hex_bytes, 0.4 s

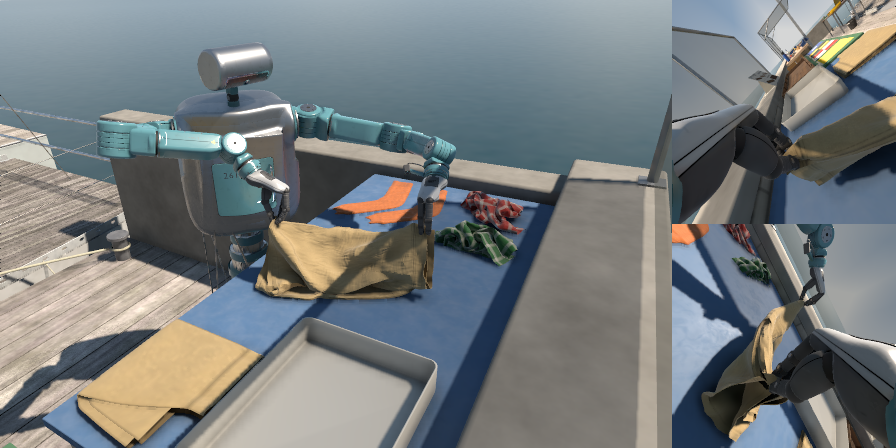R -172 571 1154, 4 97 -25, 97 -10 -23, 0, tips 14 33 125, 21 47 125, 4 48 126. L 210 572 1076, -6 95 -31, 27 31 91, 3, tips 15 -32 125, 22 -51 126, 4 -50 125. Base. Camera 752, -1 46 89, 100 3 0

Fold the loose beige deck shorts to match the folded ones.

60D8B666E7F6723765FFF8008008008008008008008008007766AD64A8D57D3792FFF800800800800800800800800800800800800
